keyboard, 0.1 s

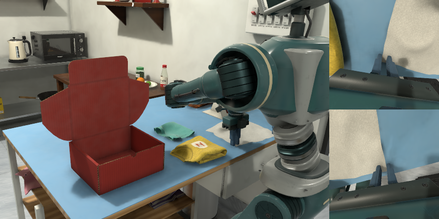R 539 556 1304, -1 100 -5, 84 3 55, 16. L 316 556 1176, 6 100 -3, 84 -3 55, 14. Base. Camera 570, 1 33 94, 100 -3 0

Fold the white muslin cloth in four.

R> a2 s1 x16 L> d1 w1 x14
